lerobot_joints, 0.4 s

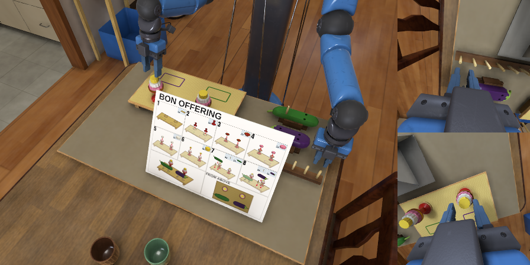R joints 8 1 111 0 -102 2, 468 -268 921, 17 -3 -98, -16 -99 0, 43. L joints 19 20 69 0 -90 -19, 525 369 824, -1 0 -100, 1 -100 0, 20. Torso joints 755. Base. Camera 1095 247 1595, -53 -29 -80, -44 90 -3
{"right_j1.pos": 7.6, "right_j2.pos": 1.0, "right_j3.pos": 110.8, "right_j4.pos": -0.2, "right_j5.pos": -101.6, "right_j6.pos": 1.8, "right_grip.pos": 46, "left_j1.pos": 19.0, "left_j2.pos": 19.6, "left_j3.pos": 69.5, "left_j4.pos": -0.2, "left_j5.pos": -89.8, "left_j6.pos": -18.6, "left_grip.pos": 21, "t1.pos": 755.2, "forward.pos": 0.0, "left.pos": 0.0, "turn_left.pos": 0.0}

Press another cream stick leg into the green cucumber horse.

{"right_j1.pos": 7.6, "right_j2.pos": 1.0, "right_j3.pos": 110.8, "right_j4.pos": -0.2, "right_j5.pos": -101.6, "right_j6.pos": 1.8, "right_grip.pos": 46, "left_j1.pos": 19.9, "left_j2.pos": 23.1, "left_j3.pos": 61.4, "left_j4.pos": 0.0, "left_j5.pos": -84.7, "left_j6.pos": -19.4, "left_grip.pos": 21, "t1.pos": 755.2, "forward.pos": 0.0, "left.pos": 0.0, "turn_left.pos": 0.0}
